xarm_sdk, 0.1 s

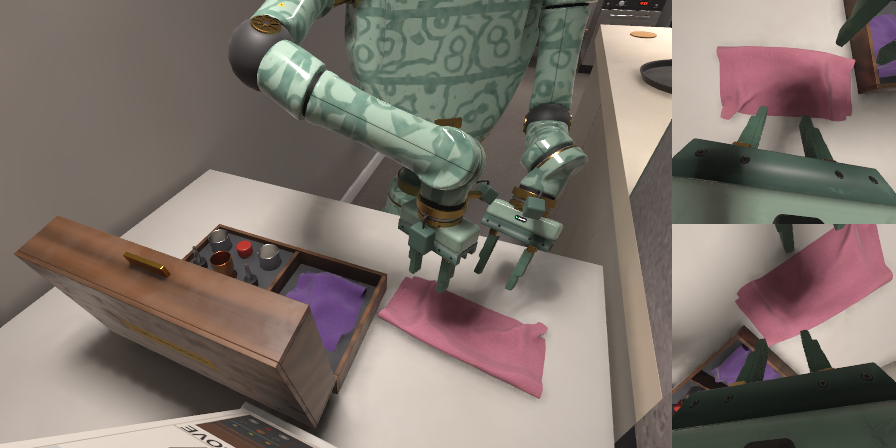R 472 -122 116, 4 -3 -100, 83 56 1, 46. L 456 5 80, 35 -40 -85, -74 -67 1, 46. Base. Camera 881 -286 584, -77 4 -64, 9 100 -5
right.set_servo_cartesian([472.0, -121.6, 116.3, 179.2, 2.7, 123.9])
right.set_gripper_position(354)
left.set_servo_cartesian([455.8, 5.0, 79.9, 179.2, -32.2, -47.4])
left.set_gripper_position(353)
base.move(0.0, 0.0, 0.0)

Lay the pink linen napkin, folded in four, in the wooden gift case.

right.set_servo_cartesian([487.8, -113.6, 107.7, 179.3, 7.4, 128.7])
left.set_servo_cartesian([453.5, -1.0, 77.1, 179.2, -31.6, -44.4])
base.move(0.1, 0.2, 0.0)
